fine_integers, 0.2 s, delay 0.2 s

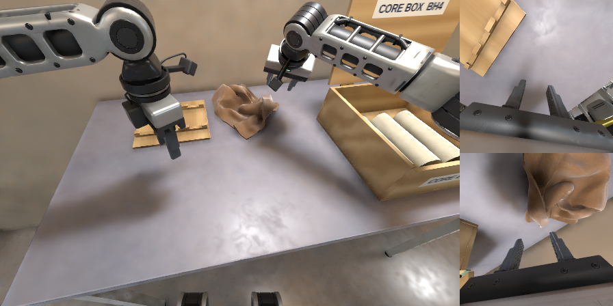R 646 -149 109, 55 -3 -84, 26 96 13, 54. L 389 126 113, 0 1 -100, -78 -63 0, 42. Base. Head 0 49. Camera 118 0 396, 66 0 -75, 0 -100 0
64636,-14939,10868,3902,25341,687,5382,38877,12561,11265,-28341,13490,91,4232,0,0,0,-16,8501

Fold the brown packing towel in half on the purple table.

69877,-12886,7084,1865,24772,-377,5382,42442,6702,9890,-28124,13932,16,4532,1,-1,2,-19,8500
